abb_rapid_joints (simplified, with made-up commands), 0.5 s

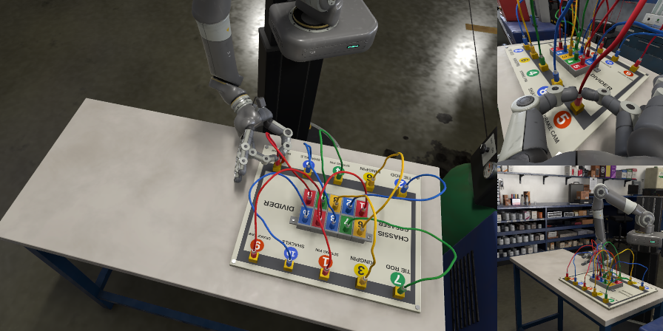R joints 61 55 -8 135 66 95 -132, 415 -193 73, 89 35 -30, 39 -92 5, 4, tips 0 -16 158, 30 124 157, 0 12 161, -30 124 157. Torso joints 810. Base. Camera 986 -405 919, -55 12 -83, 22 98 0
MoveAbsJ [60.7,54.8,-7.8,135.2,65.9,95.5,-131.7], v10, fine, tool0;
g_MoveTo 4.4;
Set_thumb [0.0,-15.6,158.1];
Set_index [30.3,124.2,157.0];
Set_middle [0.0,12.1,160.5];
Set_ring [-30.3,124.2,157.0];
Set_torso [809.6];
Set_base [0.0,0.0,0.0];

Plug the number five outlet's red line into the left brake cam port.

MoveAbsJ [61.1,56.8,-7.5,134.0,66.0,95.5,-132.4], v30, fine, tool0;
g_MoveTo 0.0;
Set_thumb [0.0,0.7,148.5];
Set_index [30.3,110.5,167.9];
Set_middle [0.0,-13.4,143.8];
Set_ring [-30.3,110.4,168.0];
